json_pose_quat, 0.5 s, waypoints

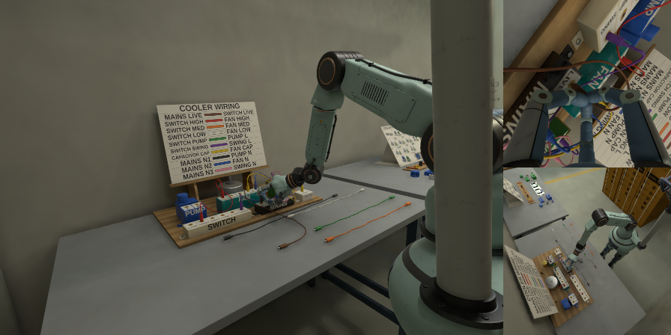R 646 -2 881, 79 37 -49, 46 16 87, 0, tips 0 -7 130, 9 3 134, -8 3 134. Base. Camera -175 567 1227, 82 -53 -22, -55 -83 -6
{"arm": {"position": [0.646, -0.002, 0.881], "rotation": [0.264, 0.481, 0.716, 0.433], "gripper": 0.000, "thumb": [0.000, -0.007, 0.130], "index": [0.009, 0.003, 0.134], "middle": [-0.008, 0.003, 0.134]}, "base": [0.000, 0.000, 0.000]}

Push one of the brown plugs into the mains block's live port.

{"arm": {"position": [0.646, -0.001, 0.865], "rotation": [0.258, 0.485, 0.721, 0.423], "gripper": 0.005, "thumb": [0.000, 0.002, 0.123], "index": [-0.013, -0.007, 0.116], "middle": [0.013, -0.007, 0.116]}}
